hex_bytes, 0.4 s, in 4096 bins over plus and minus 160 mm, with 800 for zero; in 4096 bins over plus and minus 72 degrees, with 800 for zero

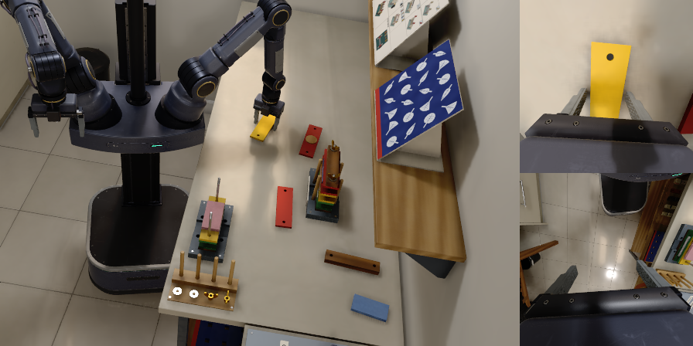R -415 1153 1183, 0 100 0, 99 0 15, 110. L 218 1521 1713, 0 100 0, 92 0 -38, 72. Base. Camera 1535, 9 72 68, 99 -13 0

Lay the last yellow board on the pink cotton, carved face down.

800800800800800800000800800800800800800A2A800800800
